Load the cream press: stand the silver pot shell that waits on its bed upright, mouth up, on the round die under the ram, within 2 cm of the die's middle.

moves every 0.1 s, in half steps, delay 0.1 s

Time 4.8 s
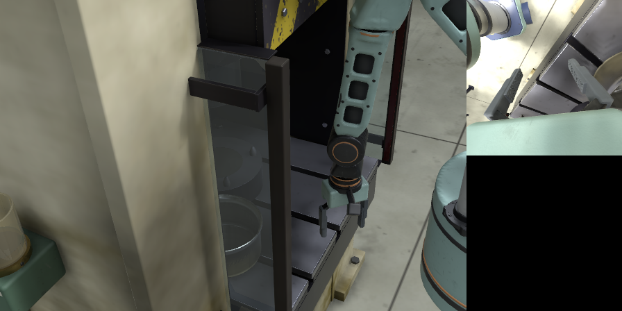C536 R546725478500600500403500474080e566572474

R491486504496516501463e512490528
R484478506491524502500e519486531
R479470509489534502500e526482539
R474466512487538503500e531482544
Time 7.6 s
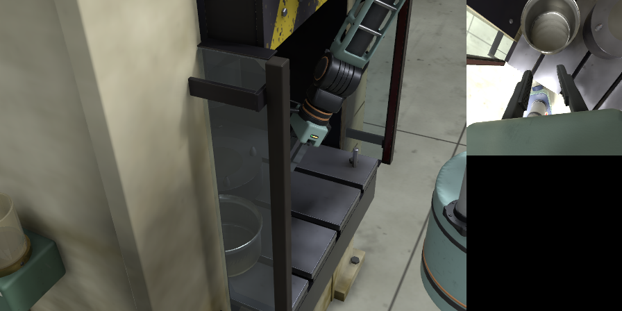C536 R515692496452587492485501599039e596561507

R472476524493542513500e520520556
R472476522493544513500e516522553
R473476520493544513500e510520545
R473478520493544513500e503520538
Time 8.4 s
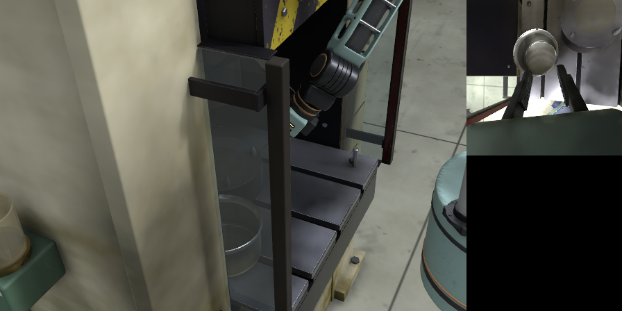C536 R505684505441580513535511593039e600567522

R482488516496530509500
R487492511496522507500
R492494506499512504500
hold
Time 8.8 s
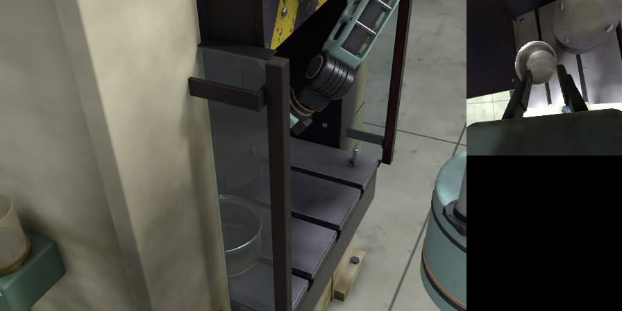C536 R502683507440577521550516585039e598569524

R500498500
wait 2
R500502500
R500508500e500508500
R500520500e500522500
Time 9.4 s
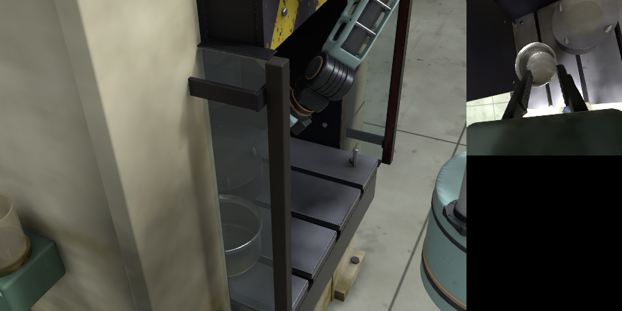C536 R502682508440577522551515585039e598569524

R500534500e500536498
R500548498e498548501
R500560500e492560508
R500562498e491560510
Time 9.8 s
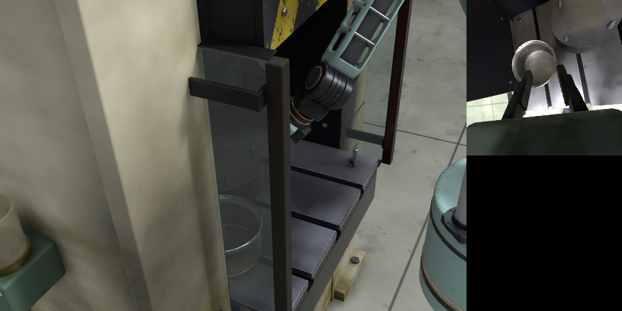C536 R502689508440577522551515585039e598574524

R502554500e497554505
R502550500e500550502
R502544500e502548499
R500548500e500550498
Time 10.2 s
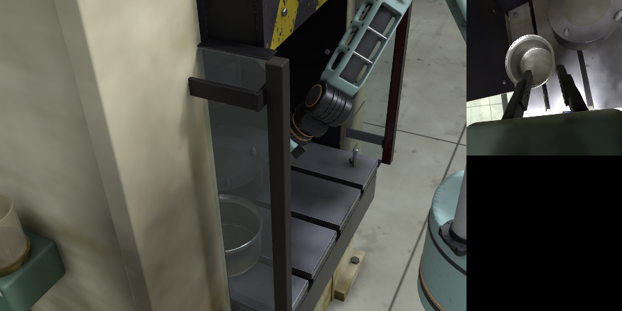C536 R502699508440577522551515585039e597584525

R500548498e500550498
R500550498e498552500
R500550500e498552500
R500550500e500550500
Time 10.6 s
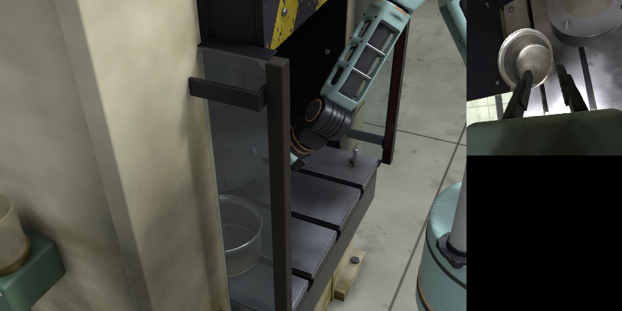C536 R502708508440577522551515585039e597593525

R500550500e500550498
R500550500e500552498
R500550500e500552498
R500546500e503550497
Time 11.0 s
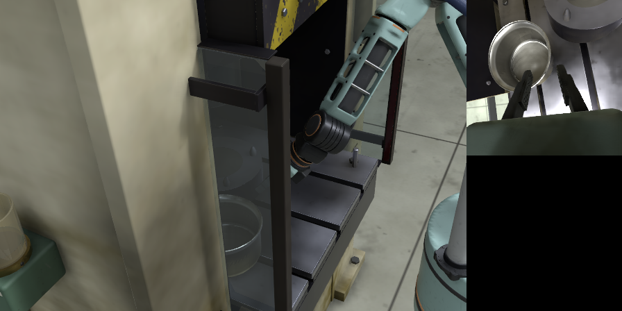C536 R502717508440577522551515585039e597602525

R500538498e507542489
R500526498e507530489
hold
hold
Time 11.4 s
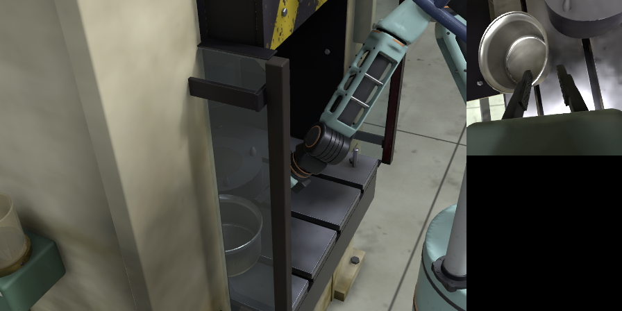C536 R502723507440577522551515585039e598609524

hold
R490504508
R476506515499500498500
R450512529497500495500
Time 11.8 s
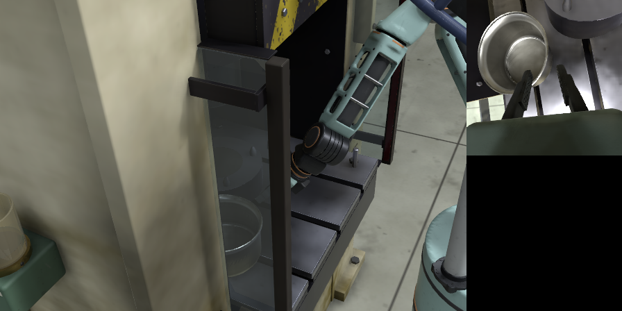C536 R501723508440577522551515585039e598610524

R431518539496500493500
R426534544494500490500
R431550539494500490500
R451570525496498493500
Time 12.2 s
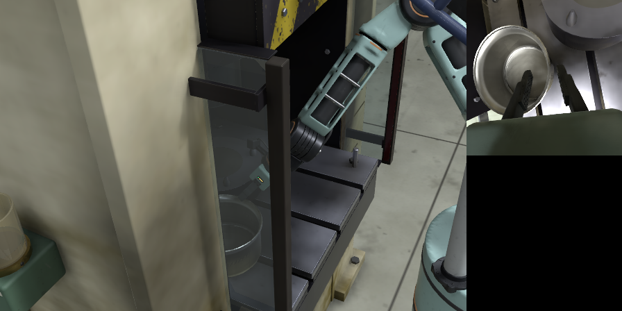C536 R490727515444580520551515584039e591614526

R466584514496498493500
R480578508
R485562505
R485544503
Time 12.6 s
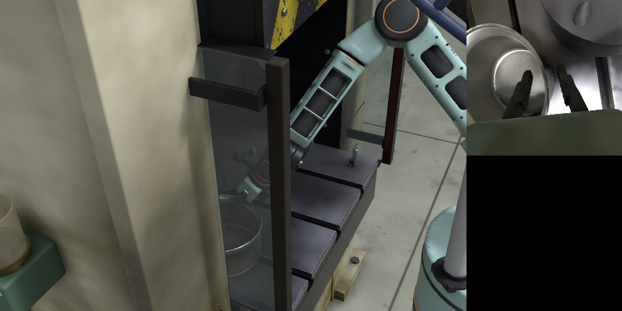C536 R484741518447583517551515584039e581625532

R487530503
R489518504
hold
hold
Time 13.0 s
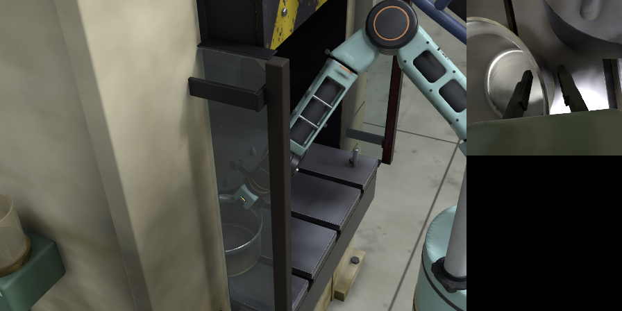C536 R482745518447583517551516584039e578631534

R498504501500500500461
hold
R497504503502502500500
hold
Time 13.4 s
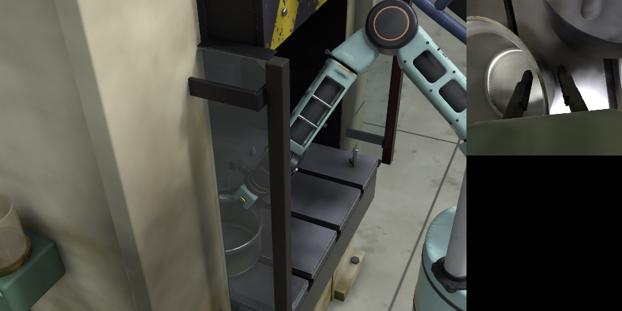C536 R482746518447583516551516585038e578631534

hold
hold
hold
hold
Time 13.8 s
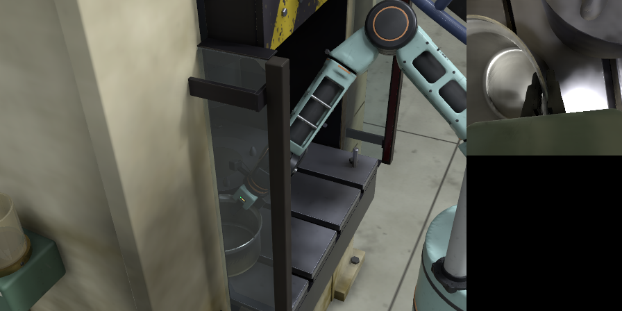C536 R482746518448584517551514585007e577631533

R496496501e505506512
R496488501
R496470501
R498450500
R499424498
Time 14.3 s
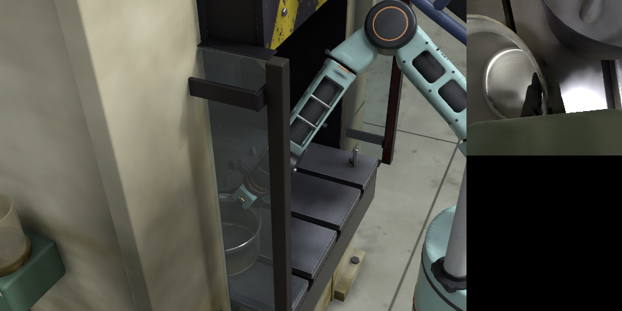C536 R482745519448583519552513584008e578630533

R500410498
R500396498
R502396499
R502408500
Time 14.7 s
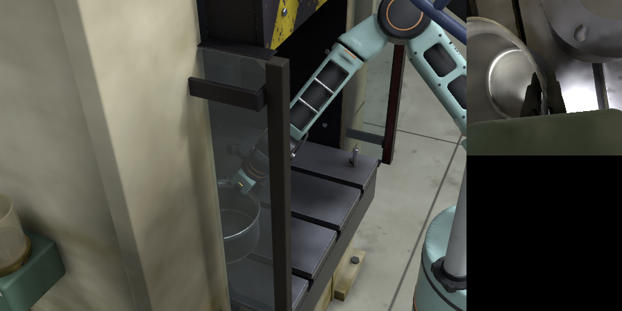C536 R481734518448583519552513585009e583621528

R500426500
R500446502
R500462502
hold
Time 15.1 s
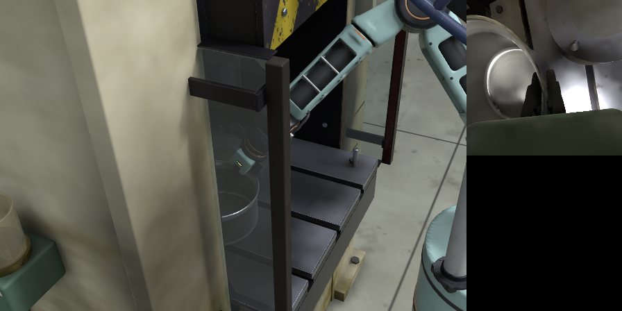C536 R482718519448583519552513585008e589615525

hold
R500494498
R500494498495500503500
R500494498493500503500
hold
